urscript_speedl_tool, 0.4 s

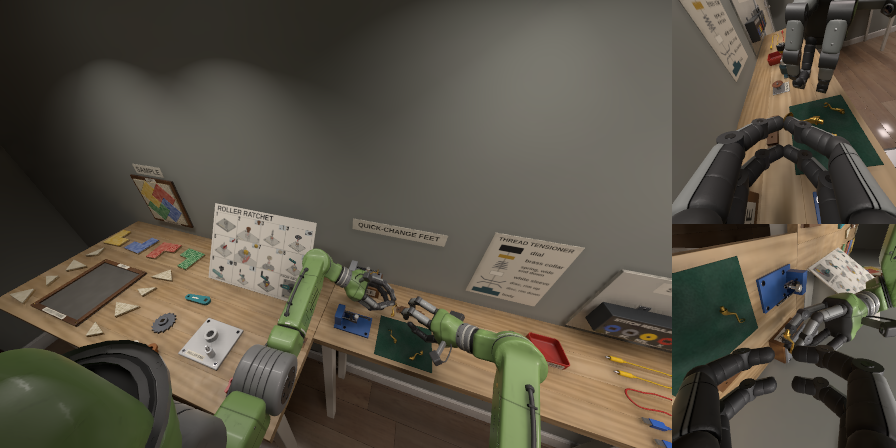R 208 588 370, -57 48 67, -49 -85 20, 16, tips 18 -16 130, 18 16 131, -18 15 131, -18 -16 131. L 162 606 427, 86 48 -17, -35 30 -89, 0, tips 18 6 147, 18 -7 146, -18 -6 146, -18 6 146. Base. Camera 704, 0 59 81, 100 0 0

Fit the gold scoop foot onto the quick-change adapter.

speedl(in_tool([0.001, 0.000, 0.020, 0.00, 0.00, 0.00]), a=5) # right
rq_move(222) # right
set_thumb([0.000, 0.000, 0.000]) # right
set_index([0.000, 0.000, 0.000]) # right
set_middle([0.000, 0.000, 0.000]) # right
set_ring([0.000, 0.000, 0.000]) # right
speedl(in_tool([0.000, 0.000, 0.000, 0.00, 0.00, 0.00]), a=5) # left
rq_move(254) # left
set_thumb([0.000, 0.000, 0.000]) # left
set_index([0.000, 0.000, 0.000]) # left
set_middle([0.000, 0.000, 0.000]) # left
set_ring([0.000, 0.000, 0.000]) # left
set_base([0.000, 0.000, 0.000])
